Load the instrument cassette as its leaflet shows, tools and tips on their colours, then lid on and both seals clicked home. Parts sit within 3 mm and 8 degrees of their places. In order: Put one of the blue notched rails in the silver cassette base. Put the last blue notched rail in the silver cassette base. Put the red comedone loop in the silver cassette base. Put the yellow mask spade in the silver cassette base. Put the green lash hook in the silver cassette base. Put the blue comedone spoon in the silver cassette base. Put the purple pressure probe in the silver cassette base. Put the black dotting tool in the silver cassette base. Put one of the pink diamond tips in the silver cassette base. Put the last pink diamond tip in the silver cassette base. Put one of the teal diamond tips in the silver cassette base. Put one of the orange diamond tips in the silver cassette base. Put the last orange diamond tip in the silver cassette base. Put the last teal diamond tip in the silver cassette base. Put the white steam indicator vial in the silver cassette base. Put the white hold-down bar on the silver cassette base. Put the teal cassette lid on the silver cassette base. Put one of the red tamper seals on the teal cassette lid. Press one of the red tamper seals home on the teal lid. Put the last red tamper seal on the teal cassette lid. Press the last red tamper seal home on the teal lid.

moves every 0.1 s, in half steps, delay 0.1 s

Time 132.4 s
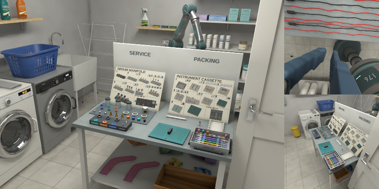C522 R641669809500600501416499555016e617526857

hold
R507506480500498500503
R516512458500496500500
R528518428500494500500
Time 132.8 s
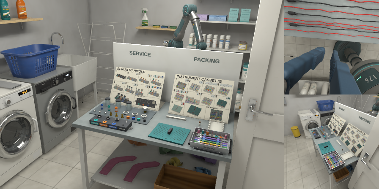C522 R642669807500600502416499554019e617526856

R536522406499492499500
R540526393499492499500
R541528392497492500500
R543526390497492500500
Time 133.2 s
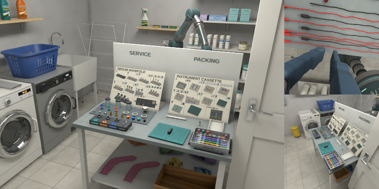C522 R650674786500600502413499549019e623535843

R543526390497490500500
R543526387497490497500
R543528387497492497500
R541526389497492500500
